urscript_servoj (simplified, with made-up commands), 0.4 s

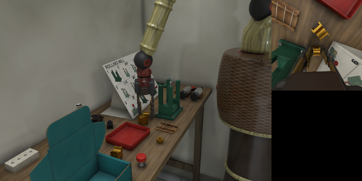R joints -36 27 59 70 -23 26 -62, 483 266 26, 7 -16 -98, 88 47 -1, 40. Torso joints 386. Camera -4 1128 490, 50 -80 -33, -85 -52 -5
servoj([-0.6214, 0.4766, 1.0380, 1.2284, -0.3960, 0.4600, -1.0762])
rq_move(178)
set_torso([0.386])

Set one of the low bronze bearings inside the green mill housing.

rq_move(228)
